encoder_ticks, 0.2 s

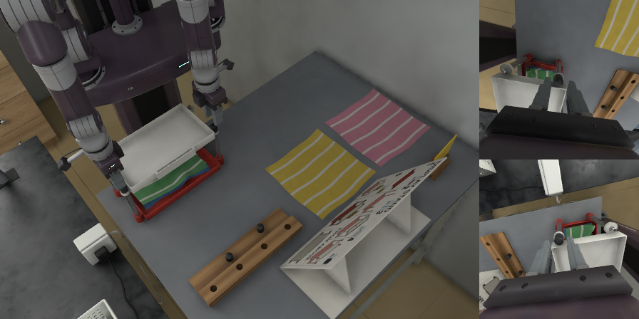R joints 13 15 40 122 0 3 -110, 295 -244 221, 1 0 -100, -99 -12 -1, 32. L joints -28 19 34 129 -1 -2 -53, 256 83 220, 0 0 -100, 99 13 0, 32. Torso joints 853. Base. Camera 1040 -252 1122, -54 27 -80, 54 84 -8
2197,2215,2506,3434,2047,2081,800,32,1725,2262,2436,3521,2041,2021,1441,32,853,0,0,2048

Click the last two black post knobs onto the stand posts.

2196,2215,2506,3433,2048,2082,801,32,1723,2261,2435,3521,2043,2023,1440,32,853,0,0,2048
